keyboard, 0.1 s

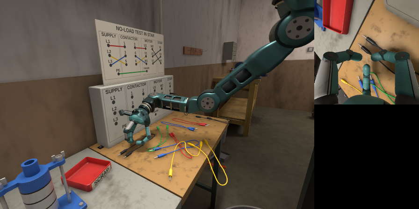R -121 339 577, -30 85 -44, 47 53 71, 25, tips 0 -21 137, 18 10 136, -18 11 136. Base. Camera 381, -1 27 96, 100 4 0

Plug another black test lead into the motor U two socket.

> a2 f7 s4 x1
